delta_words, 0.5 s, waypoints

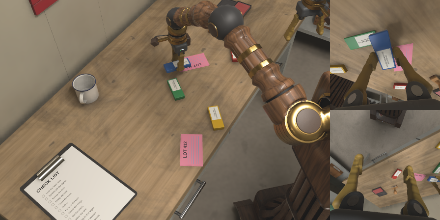R 427 835 961, 0 100 0, -98 0 -19, 100. L 3 1000 1008, 0 100 0, -33 0 94, 39. Camera 1077, -4 79 61, 100 5 0

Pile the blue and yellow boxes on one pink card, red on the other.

R right 0 tipaway 0 L right 68 down 15 away 62 cw 4 tipright 1 close 10
